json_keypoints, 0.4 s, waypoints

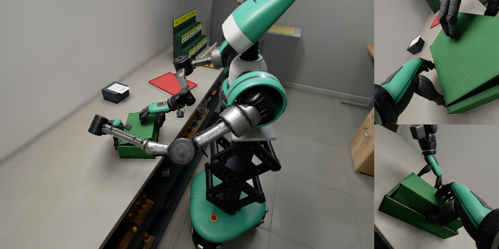R 439 62 955, 35 0 -94, 94 3 35, 60, tips 14 11 124, 21 85 125, 4 86 125, -13 85 122, -27 85 110. L 583 107 906, 1 -13 -99, -4 99 -13, 96, tips 15 12 123, 21 -99 126, 4 -106 126, -13 -107 122, -28 -104 102. Base. Camera 261 836 1594, 1 -77 -63, -100 -3 3
{"right": {"points": [396.9, 62.5, 1067.3, 401.2, 60.9, 940.9, 476.0, 63.2, 968.6], "thumb": [14.4, 10.6, 124.4], "index": [21.2, 84.9, 124.9], "middle": [4.4, 85.7, 125.2], "ring": [-12.6, 84.6, 121.5], "little": [-26.9, 84.6, 109.5]}, "left": {"points": [581.8, 122.7, 1024.6, 580.7, 164.3, 898.0, 584.8, 49.4, 913.4], "thumb": [14.8, 12.2, 123.0], "index": [21.4, -99.3, 126.0], "middle": [4.3, -105.9, 125.7], "ring": [-12.8, -106.9, 121.7], "little": [-27.7, -104.5, 102.1]}, "base": [0.0, 0.0, 0.000]}

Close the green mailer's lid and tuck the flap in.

{"right": {"points": [433.3, 63.0, 1064.9, 390.3, 60.5, 945.7, 471.6, 63.4, 944.1], "thumb": [15.0, 9.1, 124.2], "index": [21.2, 84.7, 125.1], "middle": [3.3, 84.7, 125.2], "ring": [-12.5, 85.1, 121.5], "little": [-27.4, 86.7, 109.6]}, "left": {"points": [581.6, 123.1, 1024.3, 580.7, 164.8, 897.7, 584.5, 49.9, 913.0], "thumb": [14.7, 12.3, 123.5], "index": [21.5, -98.0, 125.9], "middle": [4.4, -105.7, 125.5], "little": [-27.9, -103.9, 102.7]}}
